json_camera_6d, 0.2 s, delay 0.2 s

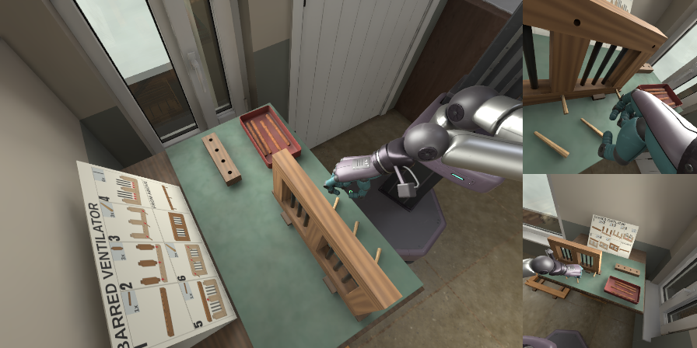R 213 57 679, 1 63 77, -96 -20 17, 12, tips 17 26 106, 18 62 107, 6 44 73, -10 40 66, -21 39 59. Base. Camera 707, -6 -52 -85
{"arm": {"position": [0.213, 0.057, 0.679], "rotation": [-0.264, 0.746, -0.611, -0.965, -0.200, 0.172], "gripper": 0.012, "thumb": [0.017, 0.026, 0.106], "index": [0.018, 0.062, 0.107], "middle": [0.006, 0.044, 0.073], "ring": [-0.010, 0.040, 0.066], "little": [-0.021, 0.039, 0.059]}, "base": [0.000, 0.000, 0.000]}

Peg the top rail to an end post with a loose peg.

{"arm": {"position": [0.213, 0.066, 0.723], "rotation": [-0.474, 0.665, -0.577, -0.880, -0.372, 0.294], "gripper": 0.010, "thumb": [0.017, 0.030, 0.106], "index": [0.018, 0.065, 0.108], "middle": [0.006, 0.044, 0.074], "ring": [-0.010, 0.041, 0.066], "little": [-0.021, 0.039, 0.059]}, "base": [0.000, 0.000, 0.000]}
